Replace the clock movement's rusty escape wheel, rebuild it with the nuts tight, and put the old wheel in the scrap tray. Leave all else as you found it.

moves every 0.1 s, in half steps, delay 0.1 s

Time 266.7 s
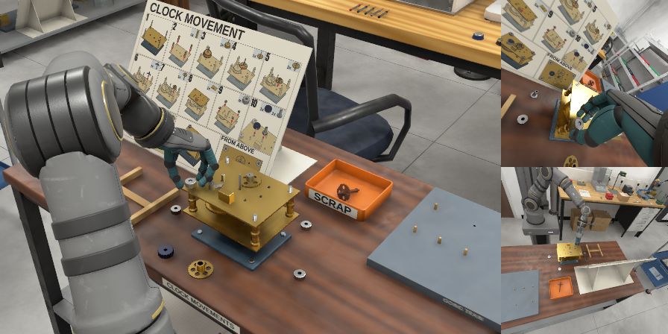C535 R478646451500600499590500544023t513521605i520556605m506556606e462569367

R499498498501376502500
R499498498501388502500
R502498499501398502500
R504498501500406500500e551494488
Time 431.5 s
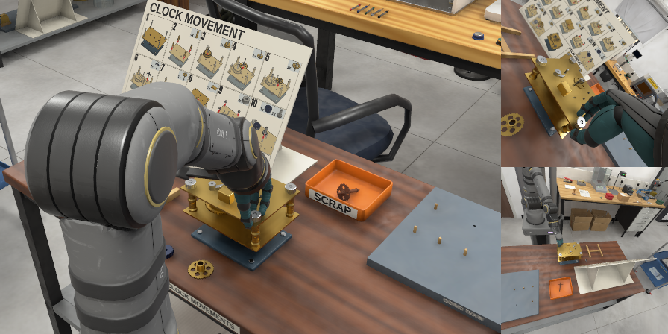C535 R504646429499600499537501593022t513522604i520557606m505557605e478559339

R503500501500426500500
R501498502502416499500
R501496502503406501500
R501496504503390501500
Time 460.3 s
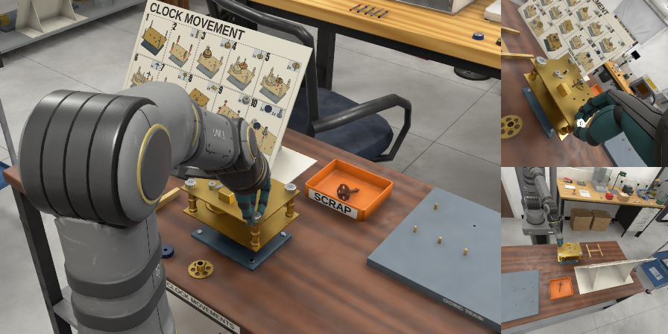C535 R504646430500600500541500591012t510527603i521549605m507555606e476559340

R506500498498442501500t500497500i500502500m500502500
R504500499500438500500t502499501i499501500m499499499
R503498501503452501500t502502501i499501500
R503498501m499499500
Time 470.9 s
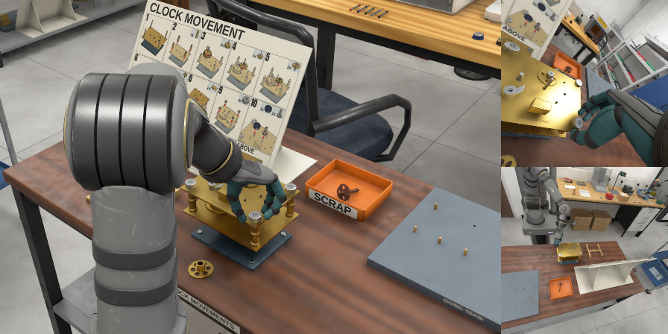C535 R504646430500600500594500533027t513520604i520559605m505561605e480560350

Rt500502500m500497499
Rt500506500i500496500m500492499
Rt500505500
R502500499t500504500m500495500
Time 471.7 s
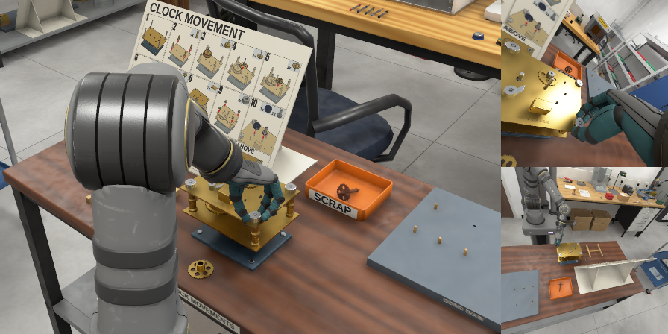C535 R504646430500600500594500534015t513526605i520553605m506553605e480560350

Rt503524490i498489496m499490495
Rt503527487i498487495m499488494
Rt503526487i498487494
Rt504528486i497485494m499487494
Rt505530484i497484494m500485493
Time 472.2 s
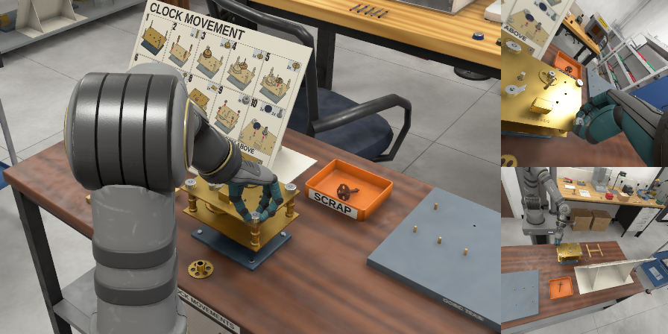C535 R504646430500600500594500534009t512530603i521552604m505551604e480560350

Rt505531483m500485492
Rt505529485i497485494m500486493
Rt503525488i496488495m498489494
Rt502520491i497490496m499491496
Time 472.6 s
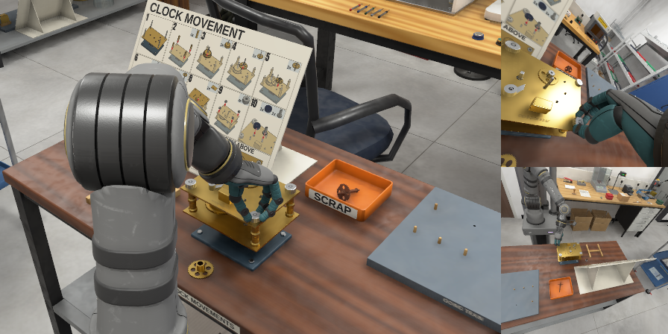C535 R504646429500600500594500534009t513530604i521552605m506551604e480560350

Rt503525488i497487495m499489494
Rt505531483i497484493m500485492
R504500499500508500500t505533482i497483493
R504500499500530500500t506534480i496481492m500483491
R503500501500552500500t505534481
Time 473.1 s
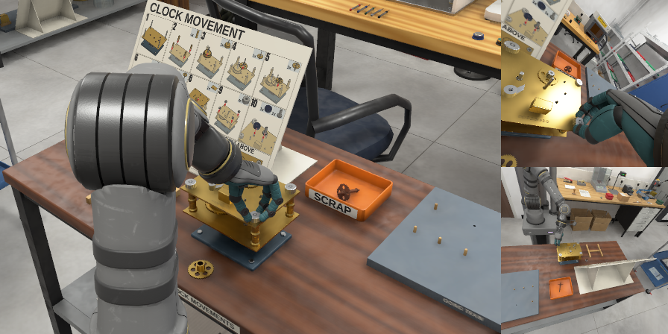C535 R504646429500600500595500531009t513530603i522551604m506551604e481560350

R504500501500566500500t506533482i497482492
R504498499502562499500t507533481i501479491m503490495
R504498501502542499500t508532482m503494497
Rt507528485i493484493m502504503
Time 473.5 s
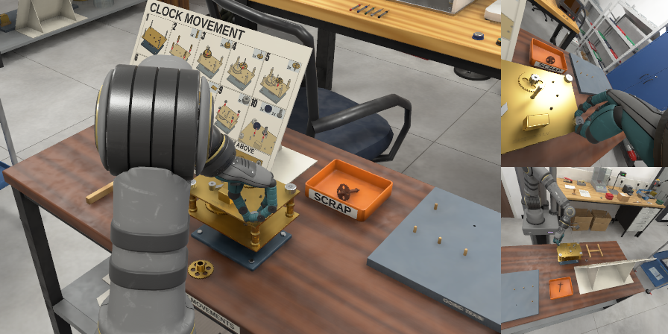C535 R503646429500600500600500498000t510532603i525550604m504539599e484562357

R508500504t505521490i492492497m501501501
Rt504514495i493494498m501504503
Rt503509497i497492498m501507504
R503500501t502506498i498493498m501508504
hold
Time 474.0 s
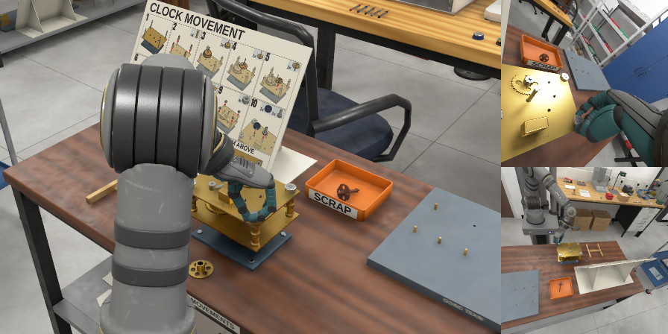C535 R503646429500600500600500493003t511532603i522554606m504540599e485563359

Ri498493498
Rt501507498
R503500501
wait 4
R508500504t500503499i499496499m500504502
R510500505t500501500i500499500m500501500
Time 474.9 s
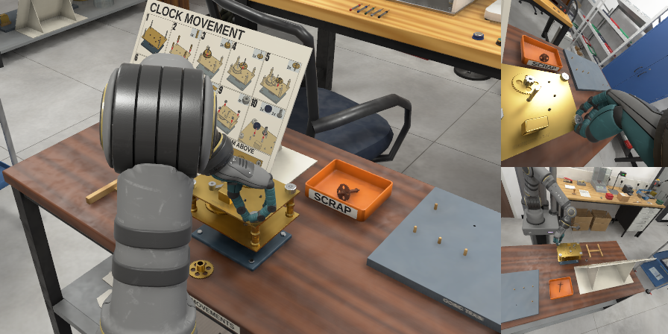C535 R503646429500600500600500493003t511532603i522555606m505541600e484563359

Rt500499500i500501500
R508500506t500499500i500502500m500503501
Rt500499500i500503500m500504502
Rt501498500i500503500m500506502
Rt501492500i499504500m501515505
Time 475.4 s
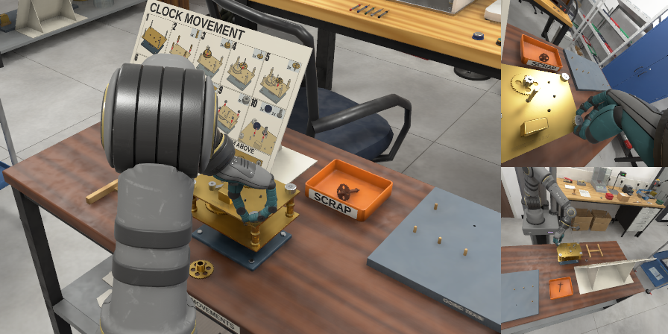C535 R503646429500600500600500492006t511529604i522557606m504539598e485563359

Rt502490500i498501499m501521506
Rt501493501m502525508
Ri499498499m502528508
Rm503525506
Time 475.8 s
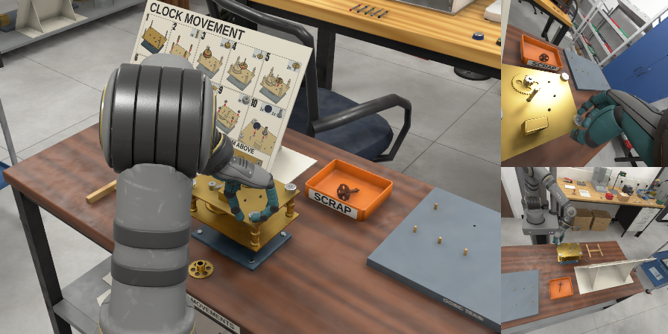C535 R504646429501600500600499492024t512520604i520559605m505555603e485563359

Ri500499500m500501501
Rm499492500
R502496499m499490499
R502480499m499494499
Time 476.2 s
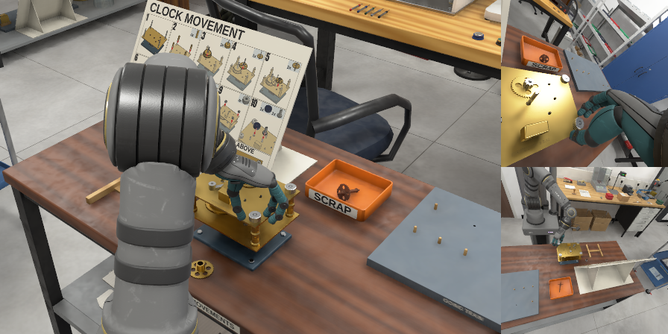C535 R504646430500600500600500493029t512520605i520558605m506564606e485563359

R502462499501498502500
R500446506500490500500
R495438518500478500500t501501499i500501500
R487434546498454501500i500499500
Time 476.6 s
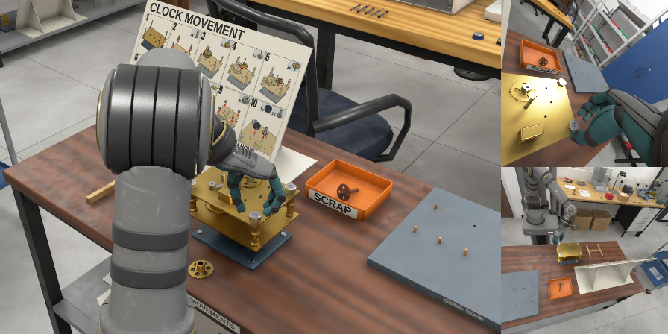C535 R504641430500600501600500494026t512520605i520558605m505558605e484562357

R479436574498430501500t500501500
R473454605500410500500
R466476624500400500500
R463498634500398500500
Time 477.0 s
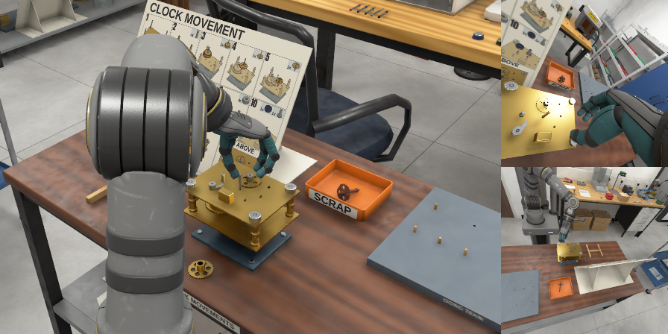C535 R501631441500600499596500529024t513521604i520557605m505558605e483562355

R464514631500398500500
R470538610503406501500
R478558583503418501500
R487564550503444501500
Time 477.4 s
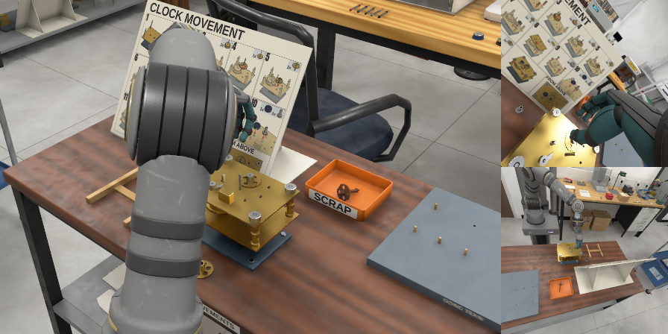C535 R494632462500600498564501577024t512521605i520557605m505558605e489566365

R494558527503468501500
R499550509503486501500
R501544502e512510511
R500530500
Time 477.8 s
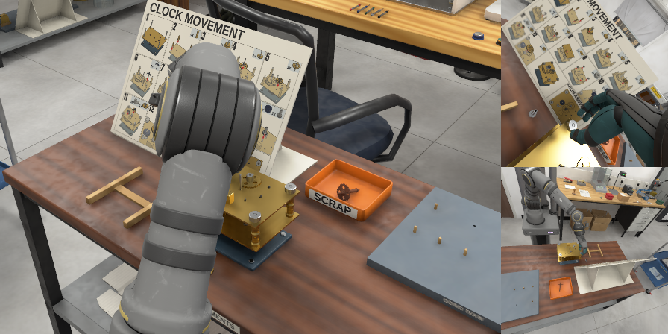C535 R493643469500600499542500591024t512521605i520557605m505558605e494570371

Rt500503500i500498500m500497500
Rt500505500i500496500m500495500
Rt500505500
Rt500505500i500496500m500495500
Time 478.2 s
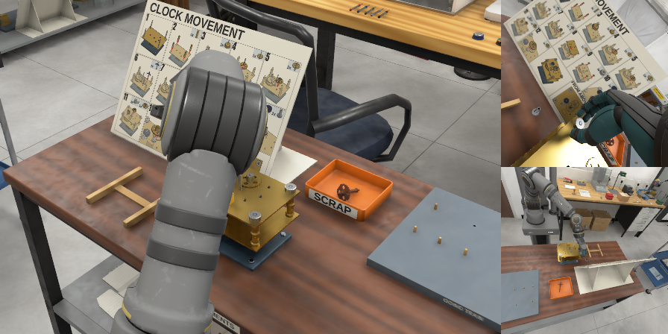C535 R492646469500600500542500591018t512524605i520555605m505555605e494571371

Rt500505500i500496500m500495500
Rt500500499i500496501m500495500
Rt500500499i500496500m500500499
Rt501508498i499498499m500497498
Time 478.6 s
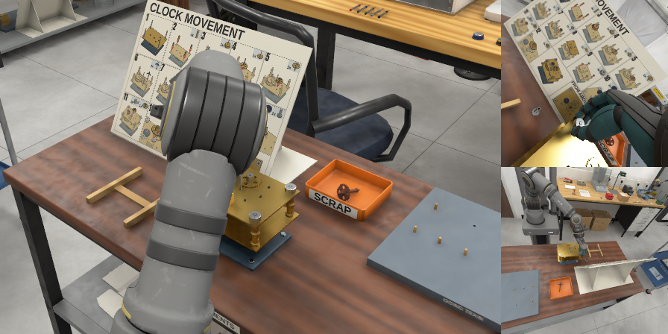C535 R492646469500600500542500591013t513526605i521551606m505552606e494571371

Rt502518495i498495498m500493497
Rt502524491i498492496m500489495
Rt501519493i499493497m500491496
Rt501517494i499493497
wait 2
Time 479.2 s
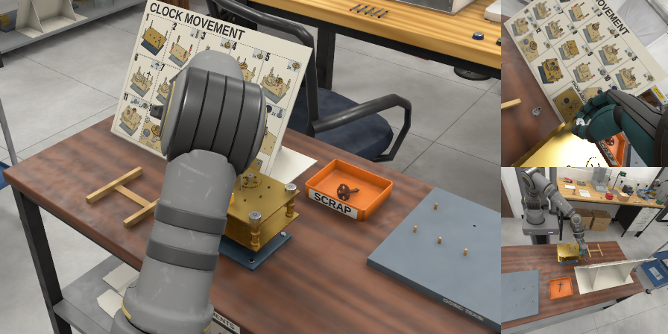C535 R492646469500600500542500591010t513528605i520550605m506552605e494571371

hold
hold
hold
hold
hold
hold
R502498499500498500500
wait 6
R504498499500526500500
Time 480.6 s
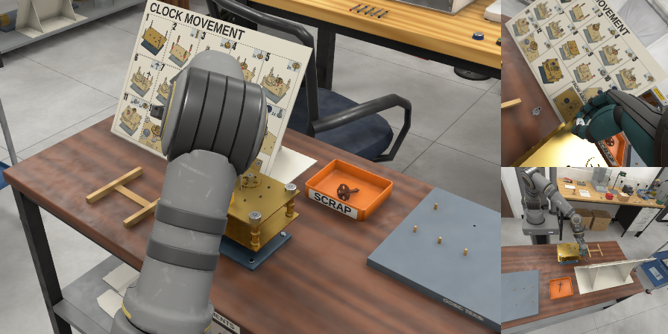C535 R492646469500600500541500591010t513528605i520550605m506552605e494571371

R502498499500554500500
R502498499500576500500
R502498499502578499500
R504498499502556499500
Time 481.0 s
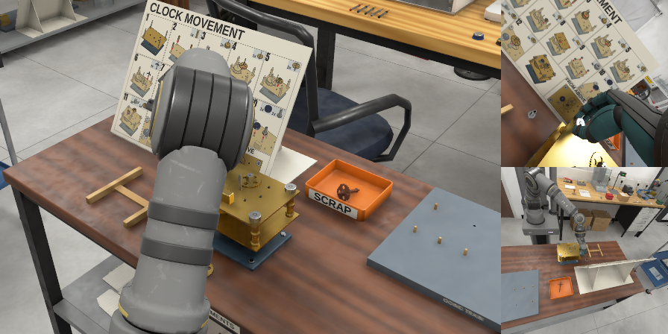C535 R492646469500600499561501579010t512528604i520550605m506552605e491572374

hold
Rt506518493m499489495
Rt507520492i498493498m499488495
Rt508523491i498492497m499487494
